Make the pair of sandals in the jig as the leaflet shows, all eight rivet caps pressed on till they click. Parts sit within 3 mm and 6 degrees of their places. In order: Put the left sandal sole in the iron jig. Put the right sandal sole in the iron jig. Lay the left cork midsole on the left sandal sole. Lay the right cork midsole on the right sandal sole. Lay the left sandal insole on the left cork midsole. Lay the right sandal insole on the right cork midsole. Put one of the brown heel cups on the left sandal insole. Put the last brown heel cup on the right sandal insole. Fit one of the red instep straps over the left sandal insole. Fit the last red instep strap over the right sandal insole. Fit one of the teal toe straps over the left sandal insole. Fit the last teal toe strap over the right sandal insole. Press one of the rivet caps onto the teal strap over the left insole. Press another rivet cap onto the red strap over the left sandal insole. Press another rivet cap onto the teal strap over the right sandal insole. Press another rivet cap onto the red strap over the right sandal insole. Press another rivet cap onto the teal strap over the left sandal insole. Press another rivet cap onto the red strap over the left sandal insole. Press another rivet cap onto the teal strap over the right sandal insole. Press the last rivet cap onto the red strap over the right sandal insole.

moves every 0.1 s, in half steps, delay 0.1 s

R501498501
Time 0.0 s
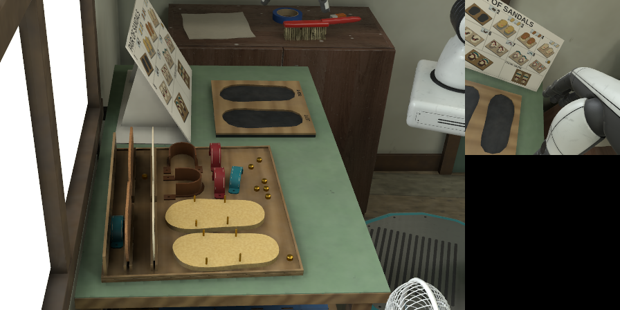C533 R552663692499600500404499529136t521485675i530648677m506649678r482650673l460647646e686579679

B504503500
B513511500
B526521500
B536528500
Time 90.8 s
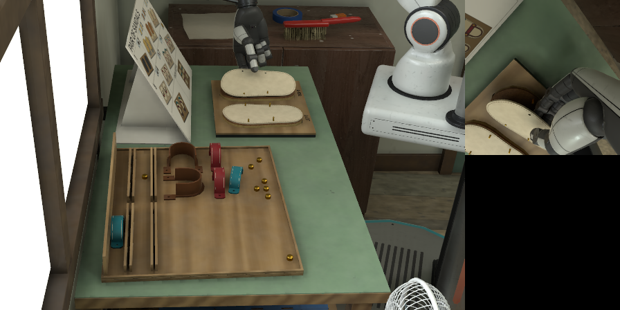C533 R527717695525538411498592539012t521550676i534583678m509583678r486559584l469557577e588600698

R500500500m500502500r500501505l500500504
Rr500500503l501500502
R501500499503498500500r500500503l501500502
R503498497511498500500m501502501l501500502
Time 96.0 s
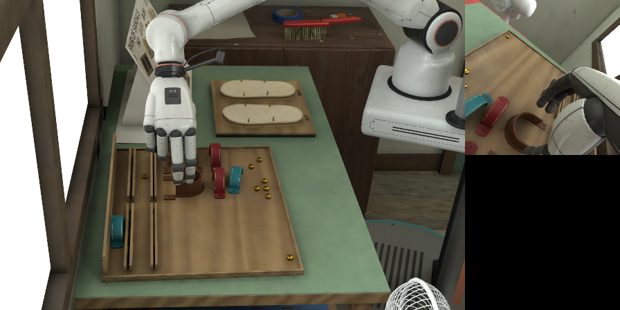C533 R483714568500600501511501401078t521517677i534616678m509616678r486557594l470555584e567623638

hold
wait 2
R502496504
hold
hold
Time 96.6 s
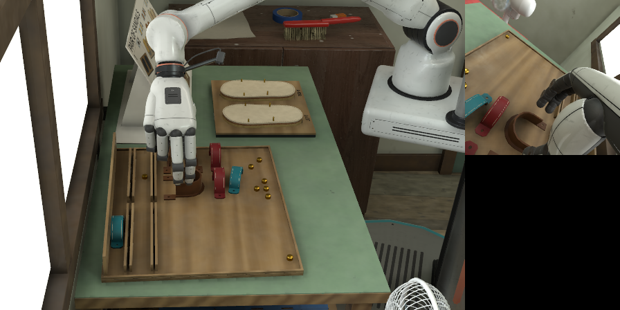C533 R483714568500600500510500401078t521517677i534616678m509616678r486557594l470555584e567623638

hold
R503512503t500503500m499499500
R503528503500500503500i500497500m500497500
R501532501
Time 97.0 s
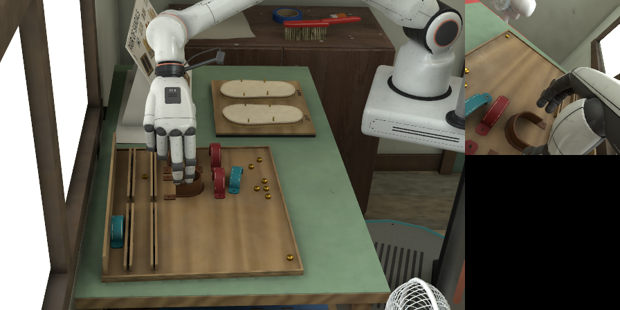C533 R483715568500600500510500401077t521518677i534616678m509616678r486557594l470555584e567623638

R503526500
R501520501
R503516503
hold
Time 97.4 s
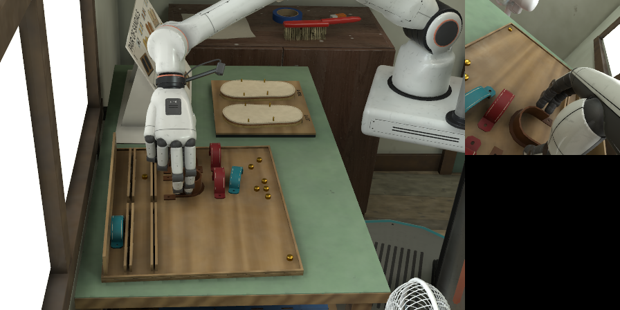C533 R483722568499600500510500401072t521520677i534613678m509613678r486557594l470555584e566625638

hold
R503496500
Rt500502500i500497500m500496500
Rt500504500i500495500m500494500
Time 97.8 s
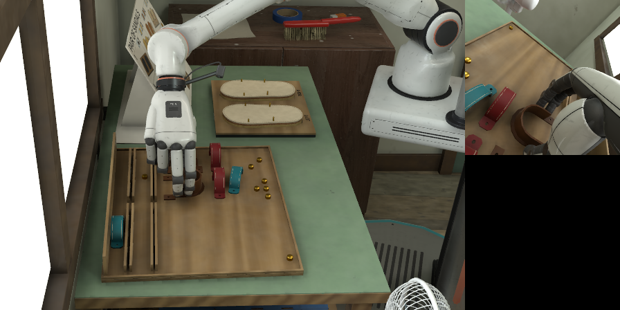C533 R483723568499600500510500401072t521520677i534613678m509613678r486557594l470555584e566625638

Ri500495500m500494500
Rt500505500i500495500m500496500
Rt500500499i500499499m500499499
Rt501513498i499494499m499493498r500500498l500501499
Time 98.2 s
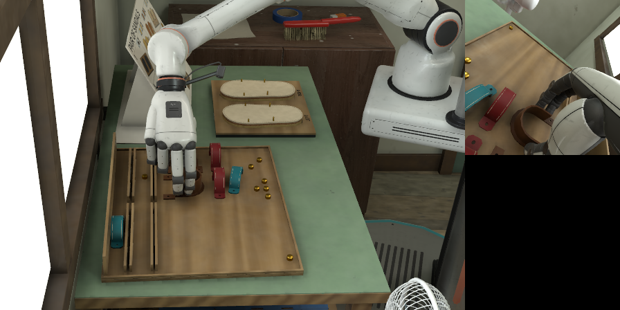C533 R483723568499600500510500401062t521524677i534607678m509607678r486557594l470555584e566625638

Rt502526495i499488498m499488496r500500496l501500496
Rt502534492i498484497m499484495r500500496l501501496
Rt501529493i499486497m500486496r500500496l501501496
Rt501526495i499486498m500486497r500500496l501501496
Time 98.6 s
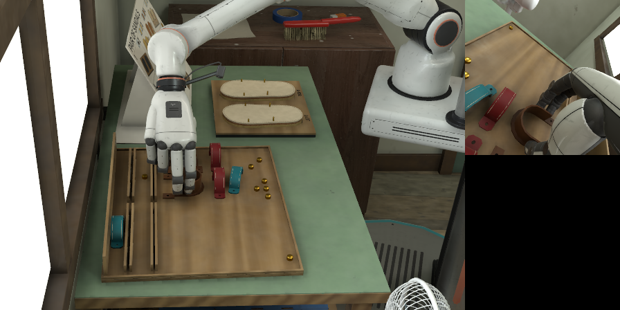C533 R483723568499600500510500401057t522527676i534606678m509605677r486557590l470556581e566625638

Rt501521496i499488498m500488497r500501496
Rt501518497i499490499m500490498r500501496l500501497
Rt500513498i499493499m500492498r500501496l500501497
R501494501t500508499i499495499m500495499r500501496l500501497
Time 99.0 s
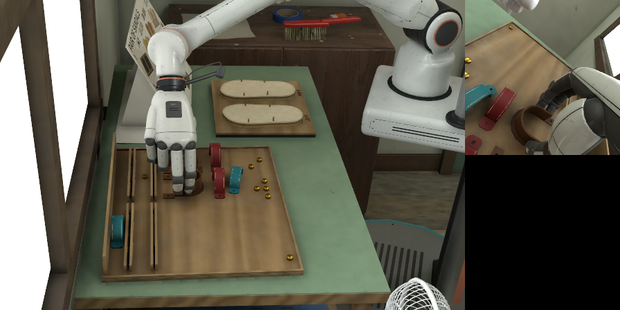C533 R483723568499600500510500401056t521527676i534605678m509605678r486558585l470557577e566625638

R501478501t500506499i500496499m500496499r499501497l500501497
R504456504t500506500i500497500r499502498
R512430514t500509499i500496500l500501499
R523414531t501513498i499495499m499494499r500502499
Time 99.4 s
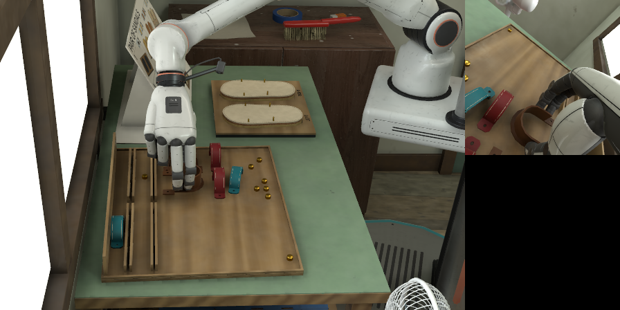C533 R483718568499600500510500401059t521525677i534605678m509605678r486559581l469559573e567623638

R542414554r500502499
R561430578t501511498i499495499
R573450594500502497500
R576466600t501513498i500493499m500493498
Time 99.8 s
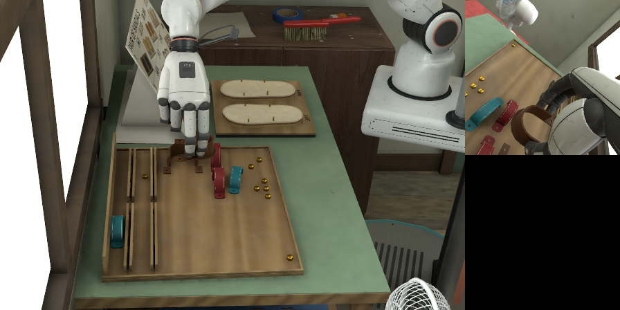C533 R491702579497600500510500400058t521526676i533606678m509605678r486561580l469559573e577606645

R577480601t501515498i499492499m500492498
R580486604t501516498
R580490604503500494500
R580490604t500515498
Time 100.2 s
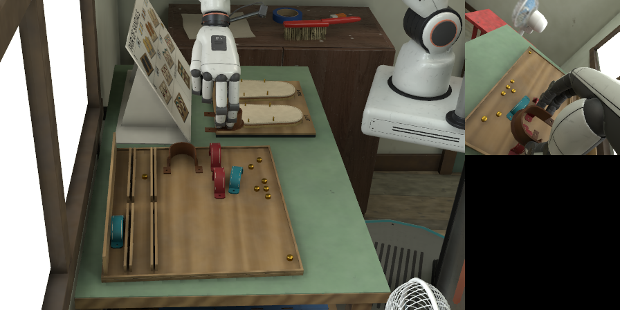C533 R510696603497600499509499400058t521526676i533605678m509605678r486561580l469559573e597589659

R582490606t500513498i500493499m500493498
R580490604t500512498i500494499
R580494604t500511499m500494499
R580502604503500494500i499495500
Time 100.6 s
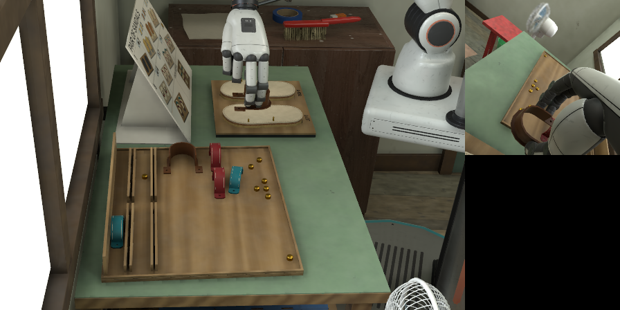C533 R526695625498600499509499400058t521525676i534605678m509605678r486561580l469559573e612582666

R577516601m500495499
R573534594t501511499
R560560576t501509499i500496499m500495499
R539578551t500507499i500497499m500496499
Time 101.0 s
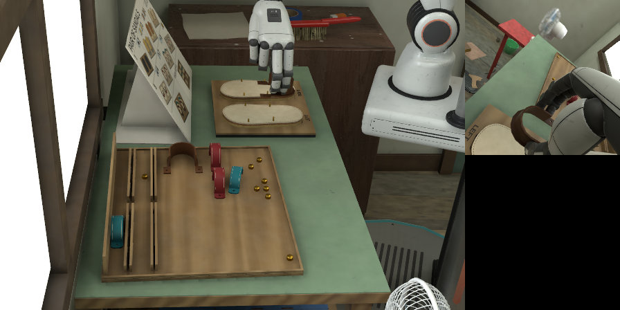C533 R541698644498600499508499400058t521525677i533605678m509605678r486561580l469559573e620580669

R522574526t500506499m500497499
R509552508r500499501l501499501
R503526503503500500500t500509499m500496499
Rt501514498i499495499m500494498
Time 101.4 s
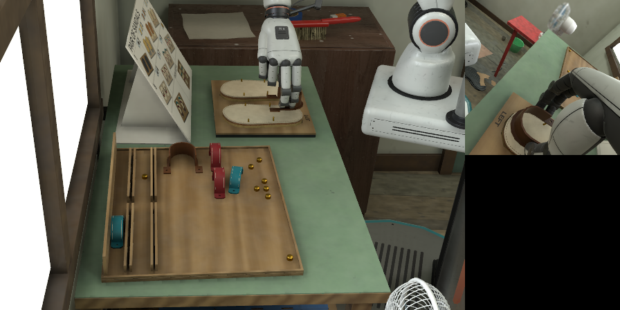C533 R546713651500600500508500400059t521524677i534605678m509605678r486560581l469559573e613581671

Rt501516498i499493499m500493498r499501499l500501500
Rl500501499
Rt501515498
Rt501513498r500501499
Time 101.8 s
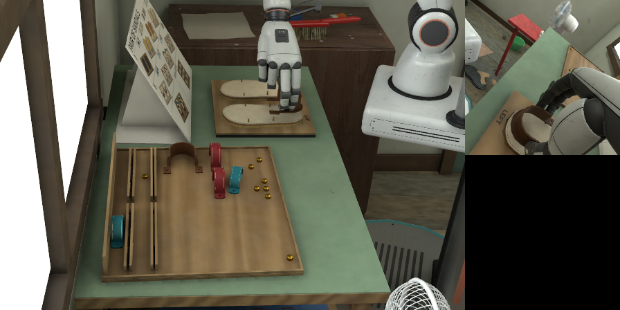C533 R546714651500600500508500400058t521526676i533605678m509605678r485561580l469559573e614581671

hold
Rt500512498i500494499m500494499
R503500500r500500499
hold
Rt501511499i499495500
hold
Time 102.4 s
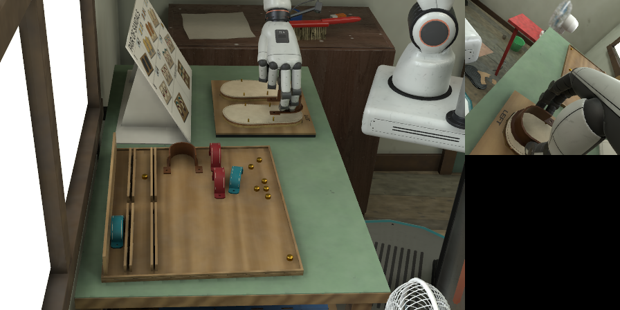C533 R546714651500600500508500400058t521525676i534605678m509605678r486561579l469559572e614581671

Ri499495499m500495499
Rt500510499i499496499
R500502500t500507499i500497499m500496499
R499504499500498497500
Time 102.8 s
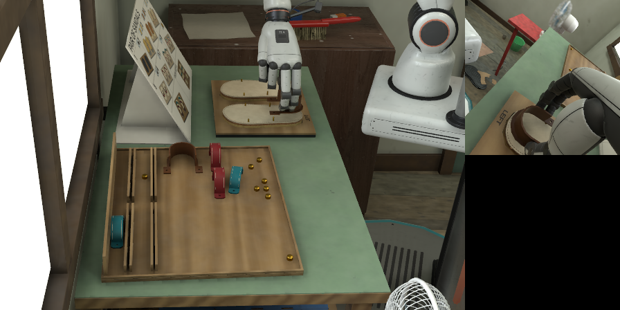C533 R546714651500600500508500400059t521525677i534605678m509605678r486561579l469559572e614581671

R500506497501496496500t501509499i500496499
R501504499t501511499i499495500m500495499
R503504500t501513498i499494499m500494498
R501504501t501513498
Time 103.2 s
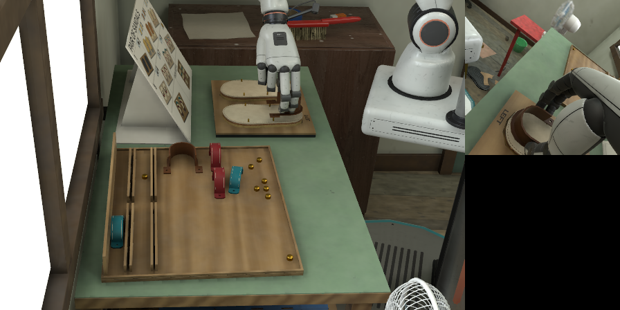C533 R546715650502600501510501401059t521525677i534605678m509605678r486561579l469559572e611582671

R501506501t501512499
R501506501m500495499
R501506501
R501506501
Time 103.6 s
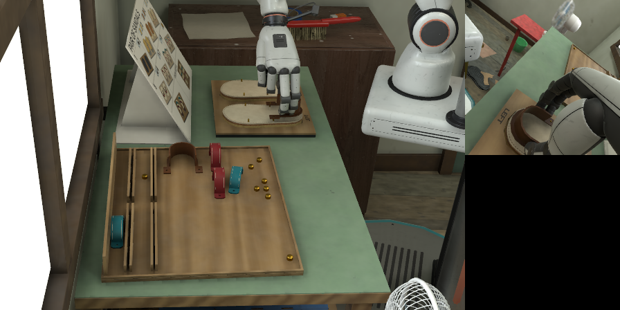C533 R546717650502600501510501401058t521525677i534605678m509605678r486561579l469559572e610583672

R503506500t501511498i499495499
R503506500t500510499i499496500
R501504501t500509499m500496499
R501502501t501510499m500495499
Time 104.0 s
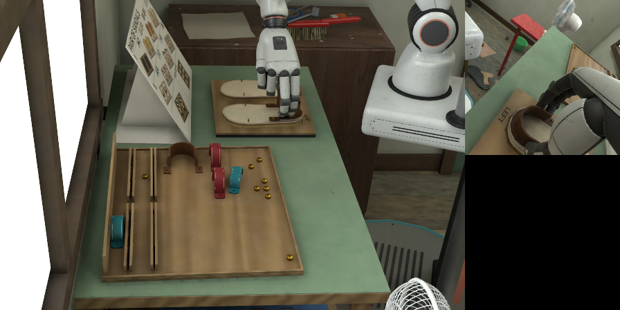C533 R546718650502600501510501401059t521525677i533605678m509605678r486561579l469559572e609583672

hold
Rt500509499i500496499m500496499
Rt500508499
Rt500504500i500498500m500498500
Rt501500500i499500500m500499500
